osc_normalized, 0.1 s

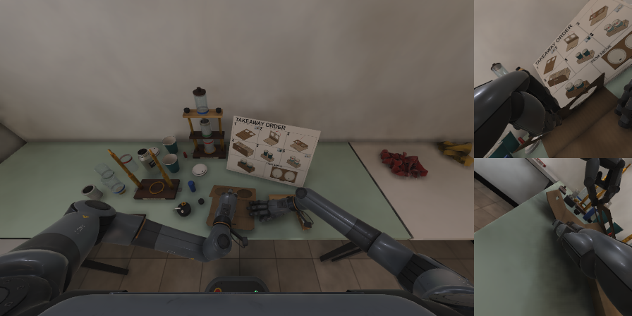R 422 -155 759, 3 23 -97, 7 97 23, 33, tips 58 103 74, 34 147 91, 6 158 94, -22 148 92. L 451 21 889, 65 -2 -76, -75 17 -64, 0, tips 17 -39 123, 24 -54 124, 6 -53 124, -14 -42 57. Base. Head 0 49. Camera 127 -1 1527, 66 0 -75, 0 -100 0

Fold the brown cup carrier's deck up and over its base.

[0.000, 0.000, 0.000, 0.000, 0.000, 0.000, 0.64, 0.000, 0.000, 0.000, 0.000, 0.000, 0.000, 0.000, -0.006, 0.006, 0.003, -0.008, 0.009, -0.072, 0.009, 0.025, 0.000, 0.000, 0.000, 1.00, 0.000, 0.000, 0.000, 0.000, 0.000, 0.000, 0.000, 0.000, 0.000, 0.000, 0.000, 0.000, 0.000, 0.000, 0.000, 0.000, 0.000]
